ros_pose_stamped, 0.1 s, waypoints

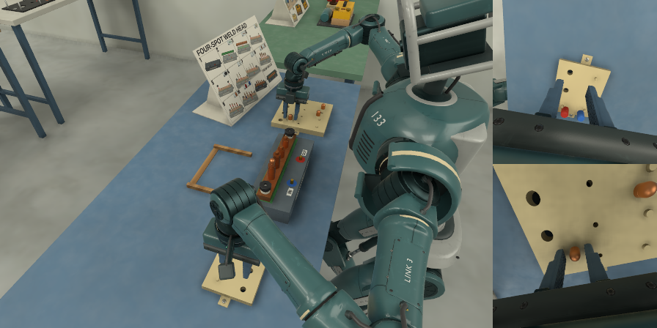R 391 -302 37, 0 0 -100, -100 0 0, 30. L 329 402 121, 0 1 -100, 100 1 0, 35. Base. Camera 184 723 736, 26 -69 -68, -94 -35 -1
right_pose: {position: {x: 0.3911, y: -0.3022, z: 0.0368}, orientation: {x: 0.707, y: -0.707, z: -0.001, w: 0.002}}
right_gripper: {position: 0.0297}
left_pose: {position: {x: 0.3292, y: 0.4017, z: 0.1212}, orientation: {x: -0.705, y: -0.709, z: -0.003, w: 0.005}}
left_gripper: {position: 0.0353}
base: {forward: 0.0000, left: 0.0000, turn_left: 0.000}

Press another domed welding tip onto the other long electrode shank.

right_pose: {position: {x: 0.3911, y: -0.3023, z: 0.0371}, orientation: {x: 0.707, y: -0.707, z: -0.003, w: 0.003}}
right_gripper: {position: 0.0000}
left_pose: {position: {x: 0.3289, y: 0.4012, z: 0.1214}, orientation: {x: -0.706, y: -0.709, z: -0.002, w: 0.003}}
base: {forward: 0.0000, left: -0.0003, turn_left: 0.000}
